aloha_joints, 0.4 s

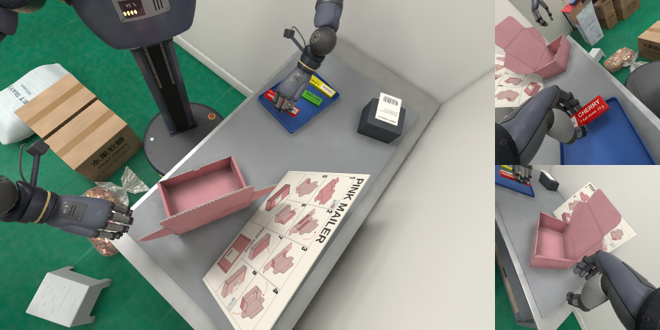R joints 41 61 -39 105 89 -63 -27, 518 -253 1017, 4 8 -100, 55 83 9, 40, tips 15 19 124, 21 74 125, 4 74 125, -13 75 122, -27 77 109. L joints 22 91 -53 120 108 -36 -58, 348 319 918, 0 0 -100, -38 93 0, 28, tips 16 -24 124, 21 -67 125, 4 -67 125, -12 -66 121, -27 -64 109. Torso joints 768. Camera 716 -47 1617, -28 21 -94, 44 90 7
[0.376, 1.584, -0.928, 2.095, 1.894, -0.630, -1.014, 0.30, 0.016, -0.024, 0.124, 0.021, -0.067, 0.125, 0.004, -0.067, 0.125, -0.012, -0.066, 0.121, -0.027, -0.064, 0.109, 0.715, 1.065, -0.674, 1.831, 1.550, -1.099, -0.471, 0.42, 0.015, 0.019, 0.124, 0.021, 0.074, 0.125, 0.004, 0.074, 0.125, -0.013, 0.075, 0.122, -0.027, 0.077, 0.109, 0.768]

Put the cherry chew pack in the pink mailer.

[0.439, 1.430, -0.869, 2.265, 1.233, -0.695, -0.071, 0.14, 0.016, -0.037, 0.122, 0.021, -0.060, 0.123, 0.004, -0.062, 0.124, -0.012, -0.065, 0.121, -0.028, -0.064, 0.109, 0.714, 1.066, -0.673, 1.832, 1.551, -1.097, -0.472, 0.42, 0.015, 0.019, 0.124, 0.021, 0.074, 0.125, 0.004, 0.074, 0.125, -0.013, 0.075, 0.122, -0.027, 0.077, 0.109, 0.768]
